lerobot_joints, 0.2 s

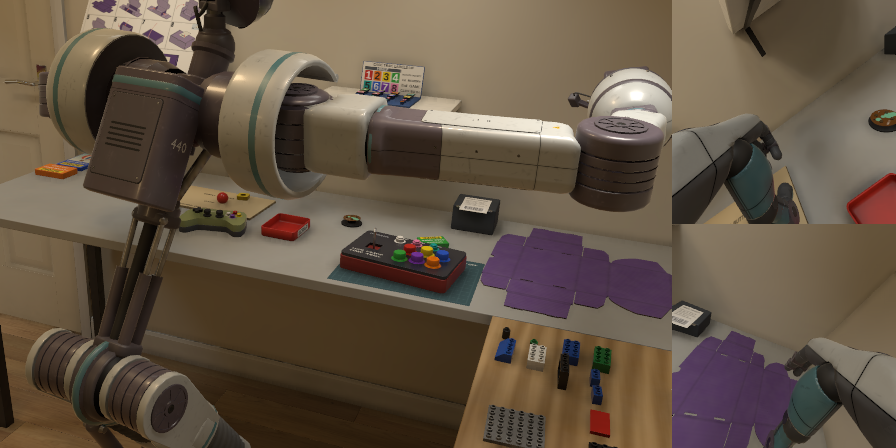R joints 122 84 -90 95 78 -60 23, 714 -635 282, 0 1 -100, 99 -16 0, 119, tips 21 -14 152, 30 130 154, 6 130 155. L joints 95 60 -78 111 46 -66 61, 753 280 113, 0 0 -100, -100 -6 0, 25, tips 24 -27 133, 25 -90 136, 8 -54 93. Torso joints 439. Base. Camera -881 -785 729, 83 43 -36, 48 -88 5
{"right_j1.pos": 122.1, "right_j2.pos": 84.0, "right_j3.pos": -90.1, "right_j4.pos": 94.6, "right_j5.pos": 77.5, "right_j6.pos": -60.1, "right_j7.pos": 23.1, "right_grip.pos": 100, "right_thumb_x.pos": 21.3, "right_thumb_y.pos": -13.6, "right_thumb_z.pos": 151.9, "right_index_x.pos": 29.9, "right_index_y.pos": 129.6, "right_index_z.pos": 153.6, "right_middle_x.pos": 5.8, "right_middle_y.pos": 130.3, "right_middle_z.pos": 154.5, "left_j1.pos": 94.8, "left_j2.pos": 60.0, "left_j3.pos": -77.7, "left_j4.pos": 110.6, "left_j5.pos": 45.5, "left_j6.pos": -66.1, "left_j7.pos": 60.7, "left_grip.pos": 21, "left_thumb_x.pos": 23.7, "left_thumb_y.pos": -26.5, "left_thumb_z.pos": 133.0, "left_index_x.pos": 24.8, "left_index_y.pos": -90.0, "left_index_z.pos": 135.5, "left_middle_x.pos": 8.5, "left_middle_y.pos": -54.2, "left_middle_z.pos": 92.8, "t1.pos": 439.0, "forward.pos": 0.0, "left.pos": 0.0, "turn_left.pos": 0.0}

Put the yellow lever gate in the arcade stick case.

{"right_j1.pos": 122.1, "right_j2.pos": 84.0, "right_j3.pos": -90.1, "right_j4.pos": 94.6, "right_j5.pos": 77.5, "right_j6.pos": -60.1, "right_j7.pos": 23.1, "right_grip.pos": 100, "right_thumb_x.pos": 21.2, "right_thumb_y.pos": -13.5, "right_thumb_z.pos": 151.9, "right_index_x.pos": 30.0, "right_index_y.pos": 129.5, "right_index_z.pos": 153.6, "right_middle_x.pos": 5.7, "right_middle_y.pos": 130.2, "right_middle_z.pos": 154.5, "left_j1.pos": 94.1, "left_j2.pos": 62.9, "left_j3.pos": -76.6, "left_j4.pos": 107.3, "left_j5.pos": 46.3, "left_j6.pos": -65.1, "left_j7.pos": 60.0, "left_grip.pos": 21, "left_thumb_x.pos": 23.8, "left_thumb_y.pos": -26.6, "left_thumb_z.pos": 133.0, "left_index_x.pos": 24.9, "left_index_y.pos": -89.8, "left_index_z.pos": 135.5, "left_middle_x.pos": 8.5, "left_middle_y.pos": -54.6, "left_middle_z.pos": 92.3, "t1.pos": 438.8, "forward.pos": 0.1, "left.pos": -0.2, "turn_left.pos": 0.0}
